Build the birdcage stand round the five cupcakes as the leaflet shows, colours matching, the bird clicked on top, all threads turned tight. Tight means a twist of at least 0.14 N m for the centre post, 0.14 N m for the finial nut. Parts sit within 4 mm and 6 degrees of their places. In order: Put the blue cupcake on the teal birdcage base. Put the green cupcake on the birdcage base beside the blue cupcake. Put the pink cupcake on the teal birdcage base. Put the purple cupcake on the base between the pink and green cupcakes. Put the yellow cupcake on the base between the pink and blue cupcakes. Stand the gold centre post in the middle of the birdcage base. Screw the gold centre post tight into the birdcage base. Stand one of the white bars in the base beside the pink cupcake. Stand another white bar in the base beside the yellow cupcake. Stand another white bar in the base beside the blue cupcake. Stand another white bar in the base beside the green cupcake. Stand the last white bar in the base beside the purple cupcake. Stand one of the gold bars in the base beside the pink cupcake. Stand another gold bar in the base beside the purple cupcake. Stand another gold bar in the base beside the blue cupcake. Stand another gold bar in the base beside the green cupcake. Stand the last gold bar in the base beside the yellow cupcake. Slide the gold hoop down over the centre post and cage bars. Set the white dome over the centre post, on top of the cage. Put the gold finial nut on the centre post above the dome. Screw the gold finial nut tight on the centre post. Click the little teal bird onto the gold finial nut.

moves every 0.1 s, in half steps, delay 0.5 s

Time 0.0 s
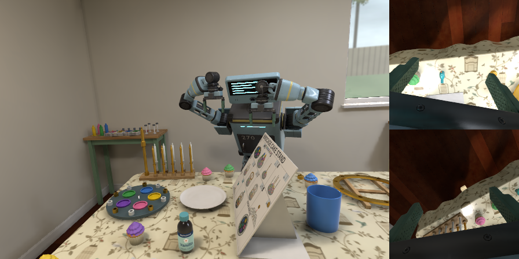C511 R529537582500600499587500451110e484520633 L592557538500600500587500451110e662524517

hold
R500496500 L500496500
R502488501e502490501 L502488501e494504495
R501476503e503476504 L501476503e488500492
R501464503e504464506 L499464502e489490495
R500456500e504460504 L499456502e489480499
R500448500e508456502 L500448500e488476501
R500452500e507456504 L500452500e492472503
R500458500499500502500e506458505 L500458500e495472502
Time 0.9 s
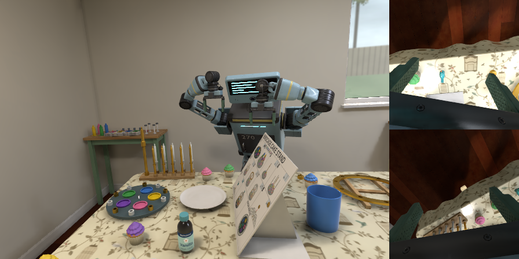C511 R529535582500600499587500451110e484518633 L592554538500600500587500451110e661524516

R500460500e504460504 L500462500e496472503
R500458500e504458504 L500460500e496468503
R500456500e506456505 L500454500e496466504
R500458500e504458504 L500456500e496468504
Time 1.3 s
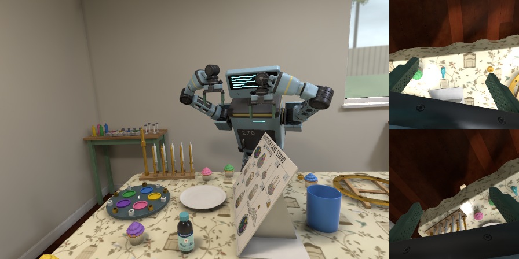C511 R529525582500600499587499451110e486511634 L592544538500600500587500451110e659521516

R500458500e504458504 L500458500497500501500e496466503
R500458500e504458504 L500460500e498466504
R500456500e504458504 L500458500e496466504
R500456500e504458504 L500456500e496464504
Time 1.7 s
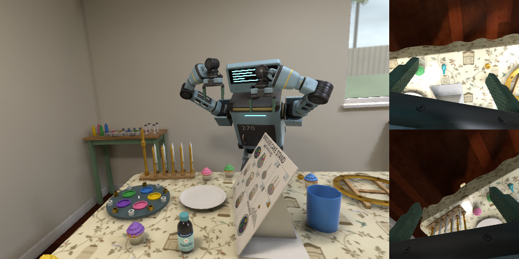C511 R529516582499600499587500451110e487502635 L592535539500600500587500451110e658514517

R500454500e504456504 L500454500e497462505
R500454500e504456504 L500456500e499460506
R500454500e504456504 L500454500e501456507
R500458500e503458504 L500458500e503456508
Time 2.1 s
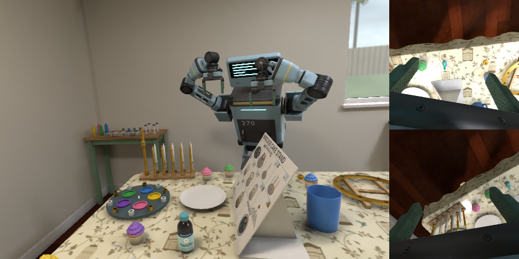C511 R529507582499600499587500451110e488492636 L592526539499600499587500451110e657507517

R501466498e502460505 L500466500e505458507
R499476497e500468504 L498476499503500499500e506468505
R497490496501500498500e499484502 L499490497
L499500497
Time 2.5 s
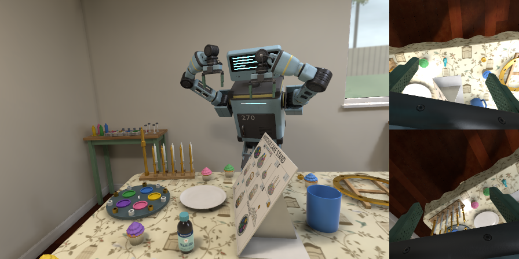C511 R529497582499600499587500451110e489482637 L592516539499600499587500451110e657499518

hold
R502496501 L500496500
hold
hold
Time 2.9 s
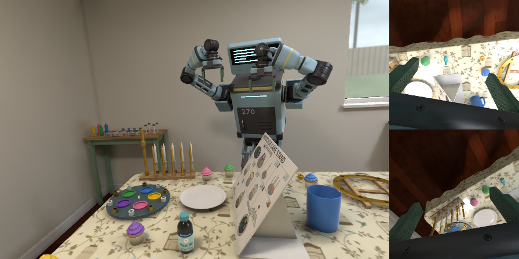C511 R529490582500600499587500451110e490473638 L592509538500600500587500451110e658489520

R495520493500500500464 L507516486500500500464e517502497
R488544483 L515536470e538500497
R484566474 L523556451e555500497
R482578469 L528568440e561498499
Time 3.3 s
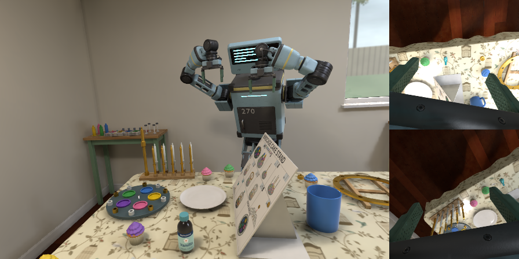C511 R529491582500600499587499451110e490473637 L592510538500600500587500451110e658490520

R479590467 L531578435e563502500
R478592464 L531578435e555514498
R478596464 L532580433498500499500
R478596464 L532582433
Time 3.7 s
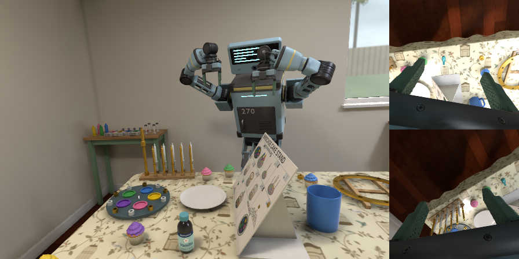C511 R528497579500600499587499451081e488476637 L594515534500600500587500451084e662490519

R478594464e489538490 L532580433
R478596464 L533582434
R478594464500500500500 L531580435
R478594464 L531580435
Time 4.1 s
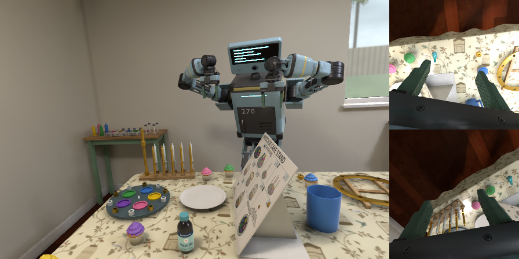C511 R522519571500600500587500451074e483487634 L601534519500600500587500451074e676494519

R478596464 L532580433
R479596462e500536482 L532580433
R479596462 L533580436498502499500
R478594464 L531580435
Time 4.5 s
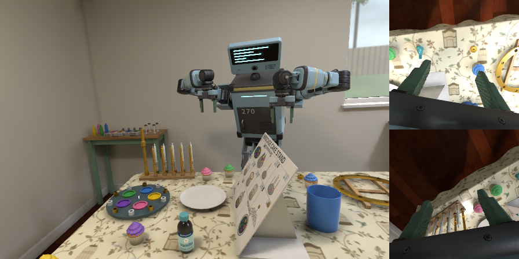C511 R518537564500600500587500451074e482494632 L607550506500600500587500451074e681502517

R479594467 L531584435
R480582468 L531578435
R484568474 L532576438
R489550481 L527570442
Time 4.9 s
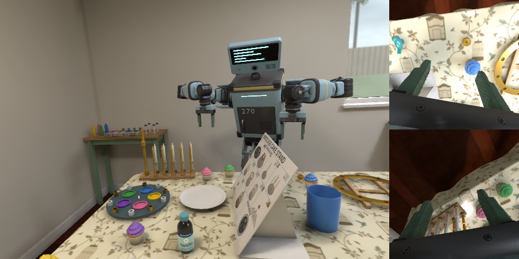C511 R513558556500600500587500451074e481504628 L613567492500600501587500451074e685511517

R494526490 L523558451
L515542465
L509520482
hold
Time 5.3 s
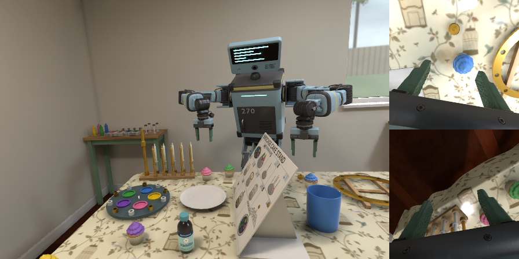C511 R508578549500600500587500451074e483513622 L619585478500600501587500451074e685519517

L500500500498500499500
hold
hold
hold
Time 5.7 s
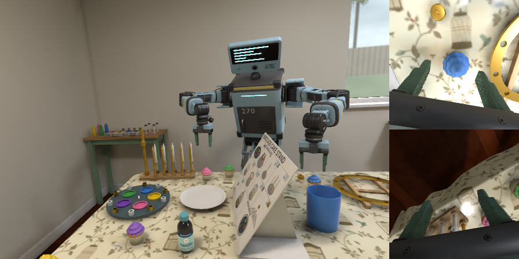C511 R507582547499600500587500451074e484516620 L624596468500600501587500451074e682525517

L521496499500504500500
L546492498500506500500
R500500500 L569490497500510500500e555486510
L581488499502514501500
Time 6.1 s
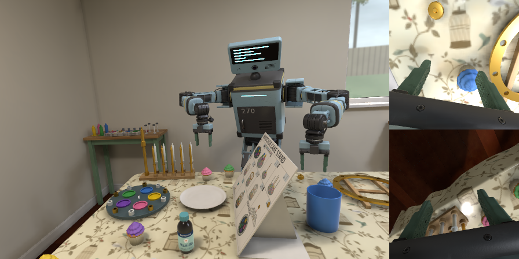C511 R507582547499600500587500451074e484516620 L624596468500600500587500451074e681526517

L592486500502514501500
L598484498500514500500
L600486497500516500500
L598488498502516501500
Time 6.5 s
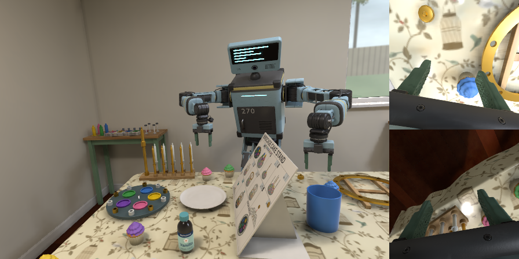C511 R507582547499600500587500451074e484516620 L632595468500600499585499447074e688524518

L590496499503516499500
L581508499501514498500
L555524498500508500500e522500514
L530534499500504500500
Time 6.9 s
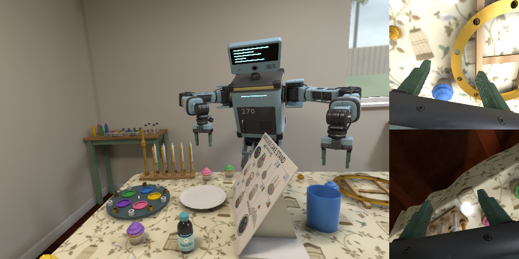C511 R507582547499600500587500451074e484517620 L653592467500600499578500438074e704522523

L510524498
hold
L498500499
hold
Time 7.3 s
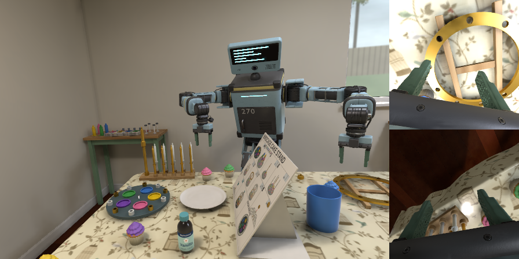C511 R507582547499600500587500451074e484516620 L669593467500600500572501430074e712522528

B501500499
B508498489
B520494472
R495504497501500498500 B532490456
B536488451
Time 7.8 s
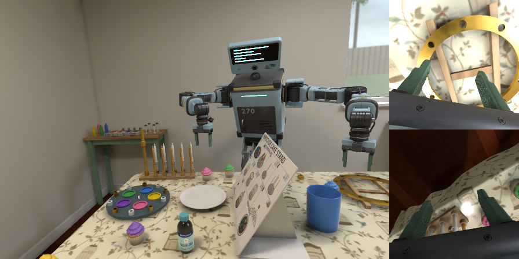C511 R507582547499600500587500451074e484516620 L671597466500600500571500430074e712523528

R495504497 B531490458
B519494475
hold
hold
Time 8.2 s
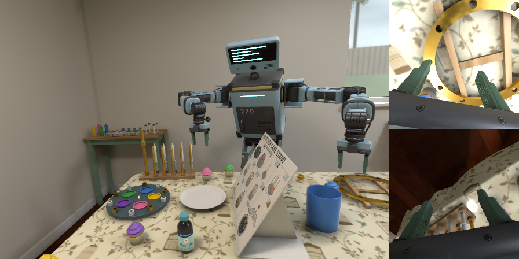C511 R496582550499600500584500445074e477516625 L653596458499600500566500425074e698523517

hold
hold
hold
hold
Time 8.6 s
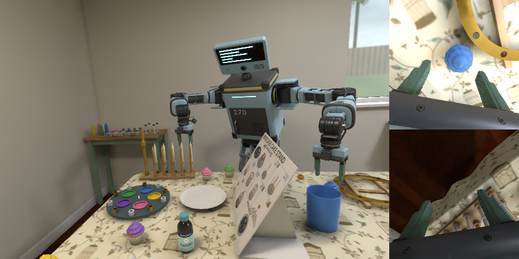C511 R479583554500600500578500438074e469516630 L628597449500600501559500420074e680523504

hold
hold
hold
L500522496500500500497
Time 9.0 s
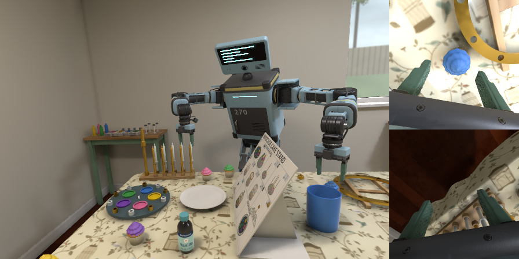C511 R481583554500600500579500438074e469516630 L630597450500600500560500420074e681523504

L504544493
L504560493
L504564493498500499497
L500556496
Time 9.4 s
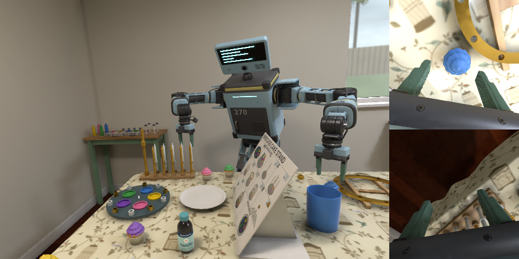C511 R481582554500600500579500438074e469516630 L630597450500600500560500420074e681523504

L501542498500500500497
L500522500
L500508500500500500497
hold
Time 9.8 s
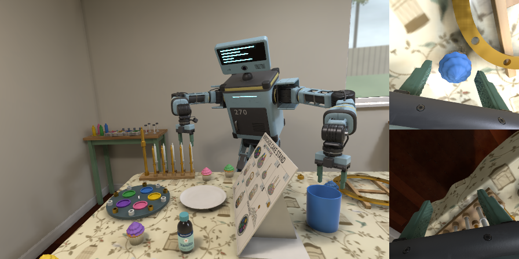C511 R481582554500600500579500438074e469516630 L631606448500600500560501420068e679526504

L500498500500500500497
hold
hold
L502498501
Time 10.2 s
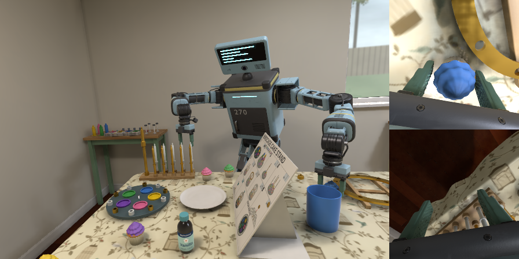C511 R481582554500600500579500438074e469516630 L631614448500600501560500420062e676530503

L504496502500500500497
hold
L500498500500500500497
hold
hold
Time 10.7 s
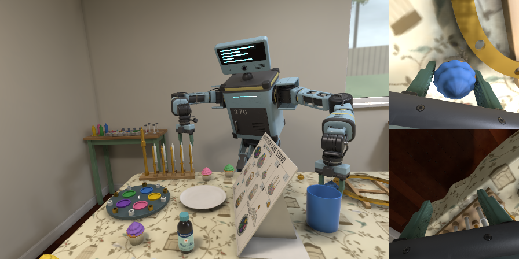C511 R481582554500600500579500438074e469516630 L631614448500600500560500420059e676530503

L500500500
L500500500500500500497
L500500500500500500496
hold
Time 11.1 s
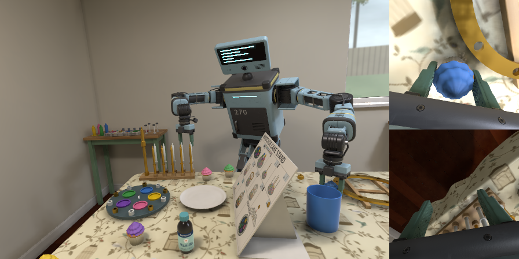C511 R481582554500600500579500438074e469516630 L631613448500600500560500420054e676530503

hold
hold
hold
L500502500
L500502500500500500497
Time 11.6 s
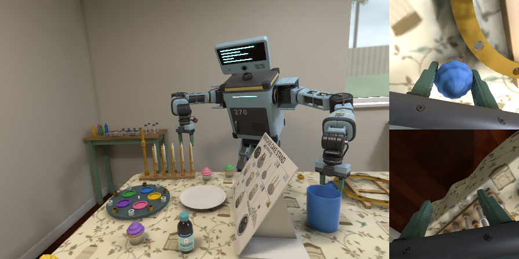C511 R481582554500600500579500438074e469516630 L631613448500600500560500420049e676530503

L500502500500500500509
hold
L500502500500500500497
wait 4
L499476502
L496450504
L486430515e521466504
L477428533
L464438549
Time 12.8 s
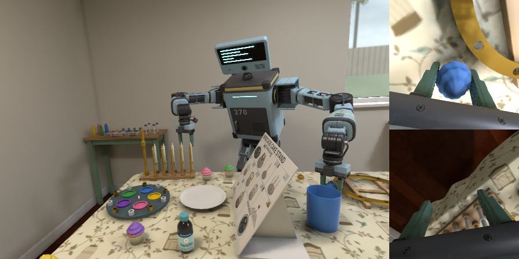C511 R481582554500600500579500438074e469516630 L631613448500600500560500420046e676530503

L457454559
L450468569
L449478570
L446484571502500501500
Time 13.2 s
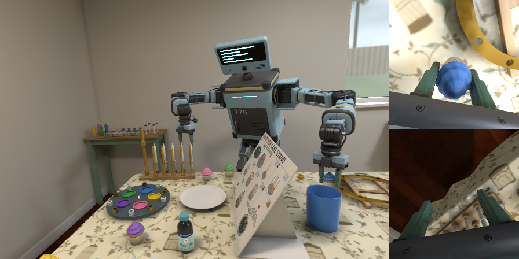C511 R481582554500600500579500438074e469516630 L629602451500600500560500420046e679526504

L445488573e488492494
L445488573
L445488573
L444488575
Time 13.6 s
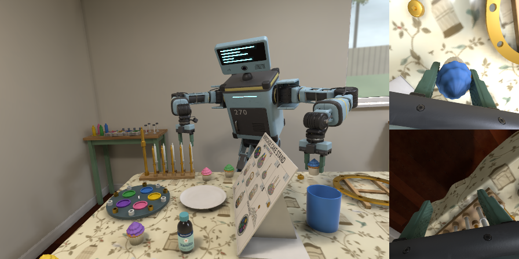C511 R481582554500600500579500438074e469517630 L620593464501600500560499420046e683522505

L446488576
L447488574
L448488572e460496486
L447488574e454494485
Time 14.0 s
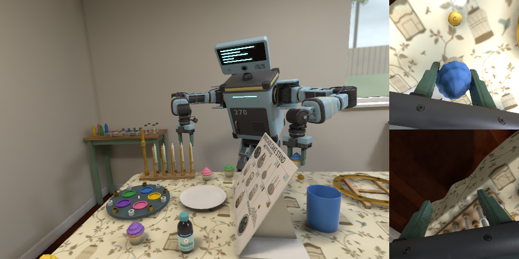C511 R481582554500600500579500438074e469517630 L608590479500600500560500420046e680521504

L445486573e446496486
L445488573e439500487
L445488573e437496488
L447488574
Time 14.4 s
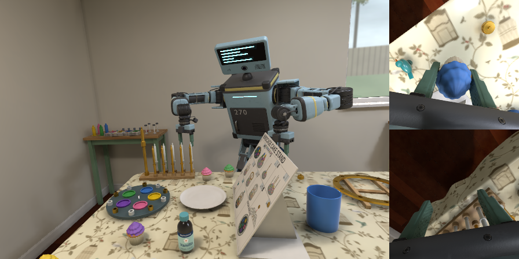C511 R481582554500600500579500438074e469516630 L596587498501600500560500420046e671521501

L447486574
L447488574
L447488574
L447488574
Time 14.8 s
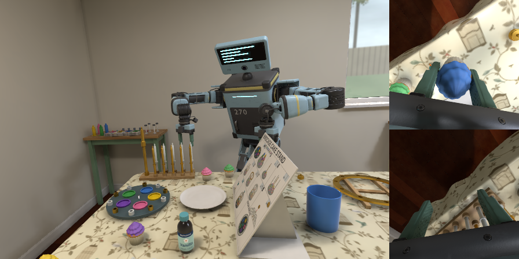C511 R481582554500600500579500438074e469516630 L586585511501600500560500420046e662521498

L447488574e417494509
L446488571e417492514
L447488570e419494519
L456490561
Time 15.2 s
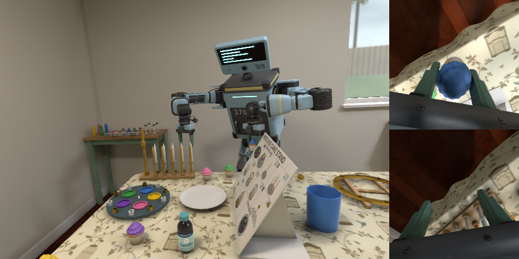C511 R481582554500600500579500438074e469516630 L574582527501600500560500420046e647521497

L467492548501500503500
L482496527
hold
L500500500500500500500
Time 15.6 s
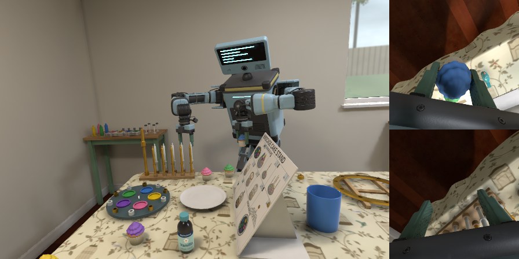C511 R481582554500600500579500438074e469516630 L562580545501600500560500420046e624520500

hold
hold
B504499497
B511496492
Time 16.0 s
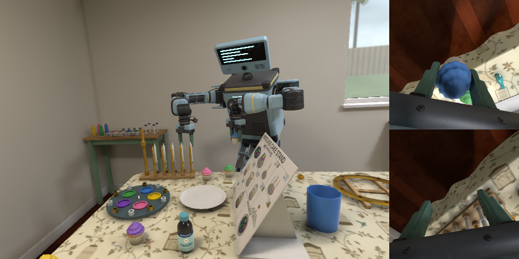C511 R481582554500600500579500438074e469516630 L557578551500600501560500420046e617520503

B519492485
B527489479
B534486474
L498500499 B540484469
B546481464
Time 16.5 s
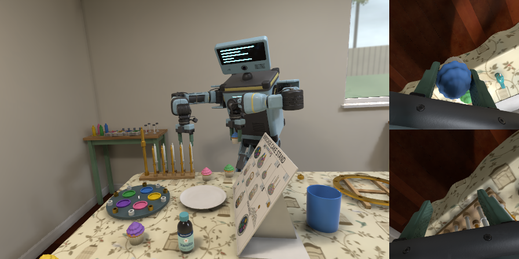C511 R480582555500600500578500438074e469516630 L556578551500600500559500419046e616520502

B552479460
B556476457
B560474453
B562473451
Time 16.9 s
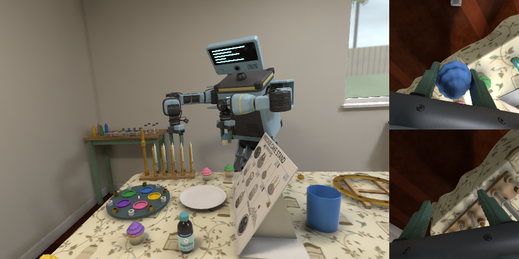C511 R463582557500600500574500433074e459516633 L539578548500600501554500416046e599520496

B565472449
B566472449
B566472449
B564472449
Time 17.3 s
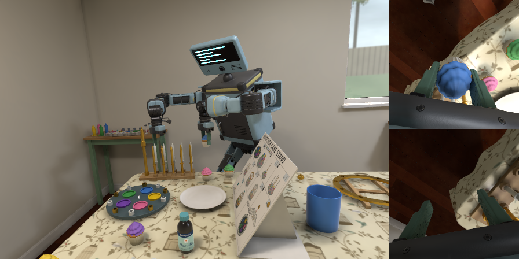C511 R429582564500600500564500423074e434516641 L503578545500600501541500409046e551520485

B563473450
B560474453
B557476456
B552478460
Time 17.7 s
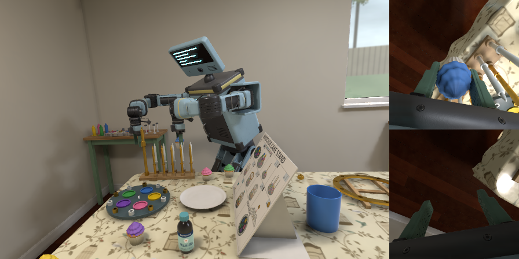C511 R398582576500600500553500415074e416516650 L469578547500600501529500404046e515520482

B547480463
B541483468
B535486473
B528489478
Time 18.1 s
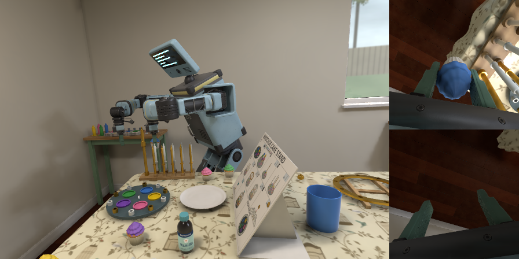C511 R366582594500600500540500408074e395516665 L432579555500600501515500401046e467520483

B520492484
B513495490
hold
hold
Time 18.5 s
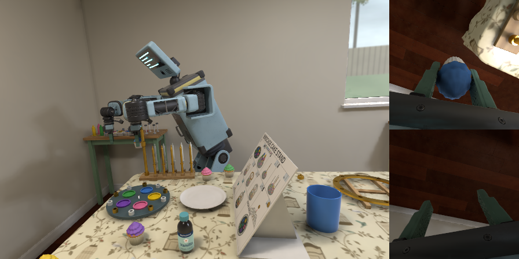C511 R343583611500600500529500404074e377516680 L404579565501600500503500400046e426520491

hold
hold
hold
hold
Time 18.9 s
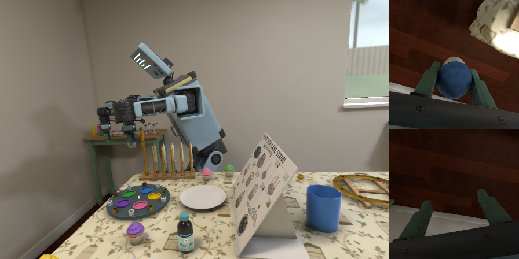C511 R337583617500600500526500403074e374516684 L396579569501600500500500400046e416520494

hold
hold
B500500501
B502498505
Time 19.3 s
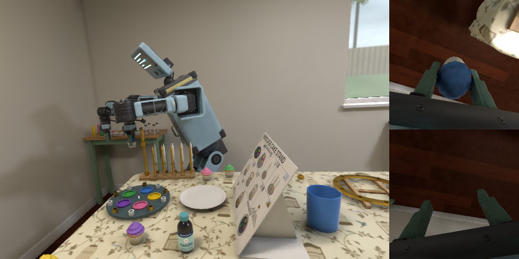C511 R338582616500600500526500403074e374516684 L397578568500600500500500400046e416520494

B504496510
B506494515
B508492520
B510490526
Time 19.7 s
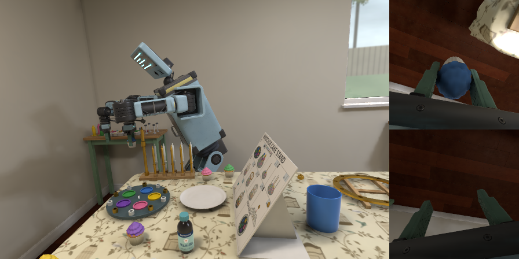C511 R338582616500600500526500404074e374516684 L397578568500600500500500400046e416520494

B512488531
B514486536
B516484541
B519483546
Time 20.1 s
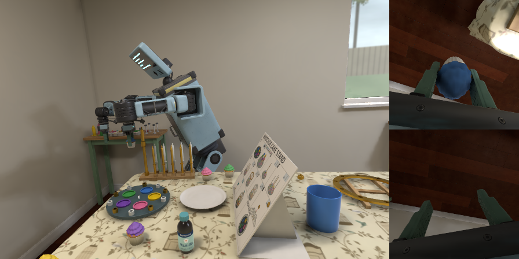C511 R335582613500600500529500404074e370516682 L396578567500600500503500400046e417520493

B521481550
B522480553
B523478558
B525477562
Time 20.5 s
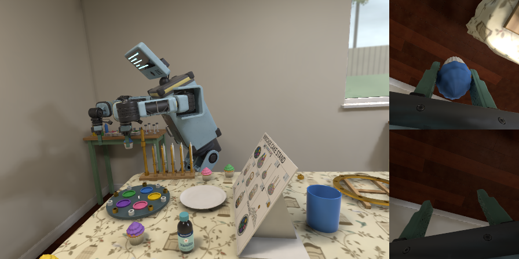C511 R328582602500600500539500408074e357516675 L393578562500600500513500401046e421520491

B527475566
B528474569
B529473572
B531473575
